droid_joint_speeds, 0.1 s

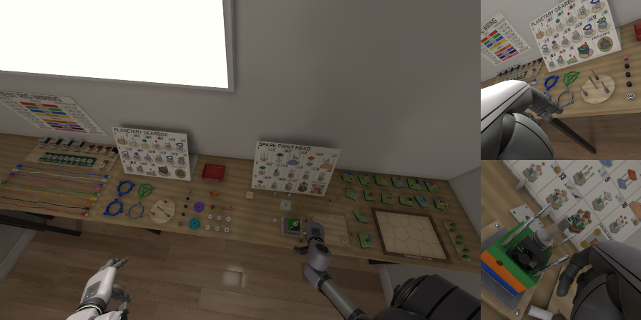R joints -38 8 92 -49 -40 73, 193 -400 47, -9 -23 -97, 81 -58 6, 10, tips 16 28 108, 22 62 109, 5 43 74, -11 40 65, -27 38 59. L joints -19 19 133 11 -76 14, 369 320 271, 0 0 -100, -100 0 0, 96, tips 15 12 123, 26 -105 124, 5 -106 125, -16 -106 122, -40 -102 103. Torso joints 762. Base. Head -28 58. Camera 221 -32 961, 47 -25 -85, -47 -88 0

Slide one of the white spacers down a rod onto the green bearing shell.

[0.00, 0.00, 0.00, 0.00, 0.00, 0.00, 0.89, 0.000, 0.000, 0.000, 0.000, 0.000, 0.000, 0.000, -0.010, 0.005, 0.000, 0.000, 0.000, 0.000, 0.000, 0.000, 0.00, 0.00, 0.00, 0.00, 0.00, 0.00, 0.00, 0.000, 0.000, 0.000, 0.000, 0.000, 0.000, 0.000, 0.000, 0.000, 0.000, 0.000, 0.000, 0.000, 0.000, 0.000, 0.000, 0.000, 0.000, 0.00, 0.00, 0.00]
